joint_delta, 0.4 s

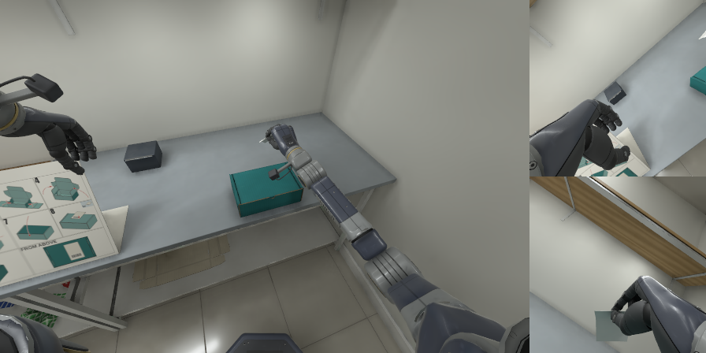R joints 17 45 -50 67 9 -1 24, 726 -13 986, 76 41 -50, 44 23 87, 0, tips 14 42 123, 17 50 125, 6 45 63, -10 43 56, -22 42 51. L joints 78 91 -51 99 79 -100 30, 439 393 1115, -6 -4 -100, -97 -24 7, 37, tips 15 -21 124, 21 -73 125, 4 -72 126, -13 -73 122, -28 -75 109. Torso joints 532. Base. Camera 114 -4 1396, 71 1 -71, 1 -100 0

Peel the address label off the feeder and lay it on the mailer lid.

R501500500500500500500500t506526487i507471482m500499500r500500500l501500500 L499501500501500500502501t500500500i500500500m500500500r500500500l500499500 B499491493
